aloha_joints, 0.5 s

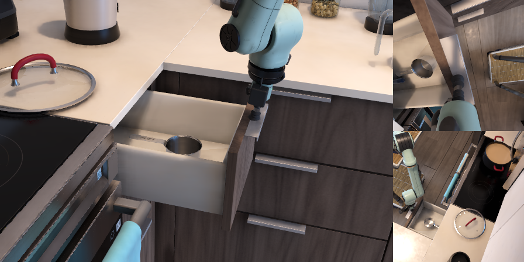R joints 46 48 4 109 -6 16 54, 611 -479 884, 10 -7 -99, -99 3 -10, 0. Camera 516 431 1373, 20 -84 -50, -97 -25 4
[0.805, 0.845, 0.064, 1.903, -0.106, 0.279, 0.941, 0.00]

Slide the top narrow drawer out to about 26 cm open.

[0.803, 0.795, 0.060, 1.936, -0.097, 0.268, 0.933, 1.00]
